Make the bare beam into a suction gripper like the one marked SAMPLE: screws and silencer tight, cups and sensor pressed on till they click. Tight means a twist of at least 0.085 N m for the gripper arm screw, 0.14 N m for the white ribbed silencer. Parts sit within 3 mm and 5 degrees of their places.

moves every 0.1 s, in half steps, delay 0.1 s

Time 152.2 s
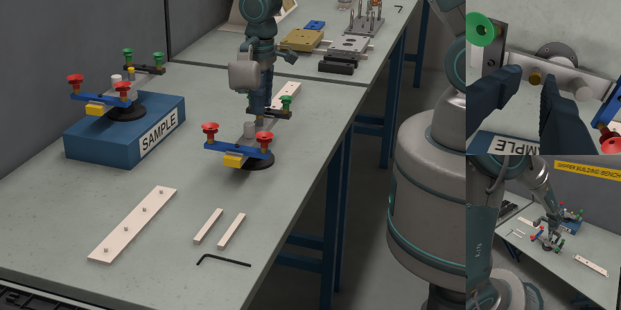C528 R512657599498600499463499407028e568521571

R524408490499500498540
R539422485501500497540
R548438481501500497535
R546456480
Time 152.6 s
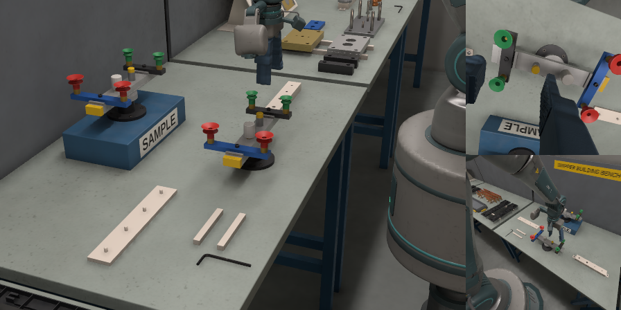C528 R516639597499600500463499407073e582513564

R533470486
R519486493
hold
R502498499
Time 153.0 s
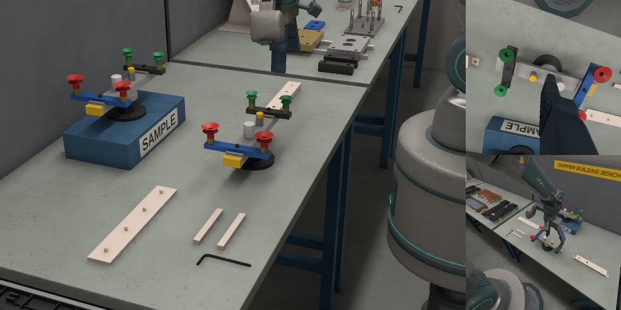C528 R523632594499600500463499407090e590509560

hold
hold
hold
hold
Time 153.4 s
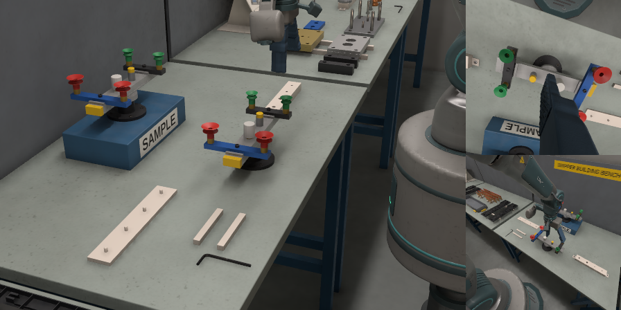C528 R523632594500600500463499407090e590509560

hold
hold
hold
hold
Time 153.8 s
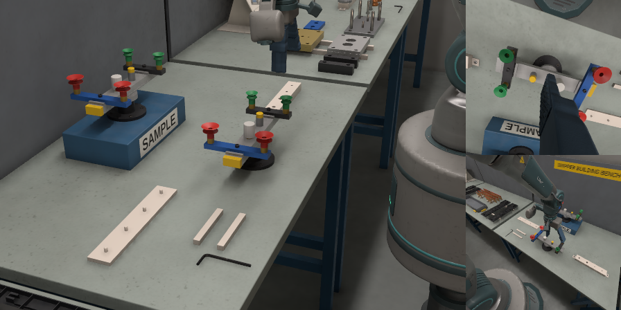C528 R523632594500600500463499407090e590509560

hold
hold
hold
hold
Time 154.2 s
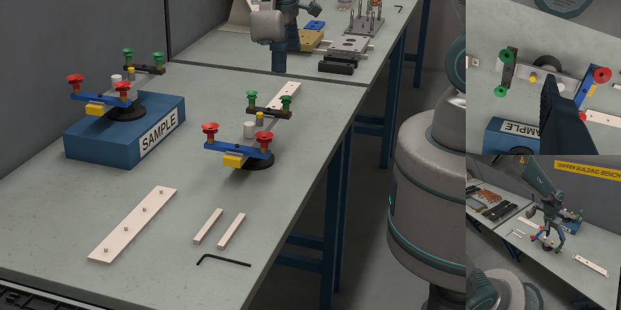C528 R523632594500600500463499407090e590509560

done
